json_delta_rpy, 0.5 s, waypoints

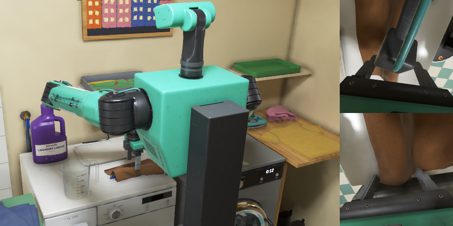R 475 -145 16, 1 0 -100, 100 -1 1, 87. L 481 1 76, 1 -1 -100, -100 2 -1, 85. Base. Camera -1005 691 991, 80 -47 -38, -49 -87 5

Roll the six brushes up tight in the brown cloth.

{"right": {"position": {"x": 0.0, "y": 0.0, "z": -2.0}, "rotation": {"roll": 0.7, "pitch": 0.3, "yaw": 0.1}, "grip": 0.76}, "left": {"position": {"x": 0.9, "y": -0.3, "z": 0.0}, "rotation": {"roll": 0.3, "pitch": -0.2, "yaw": -0.1}}, "base": {"forward": -0.1, "left": -0.4, "turn_left": 0.0}}
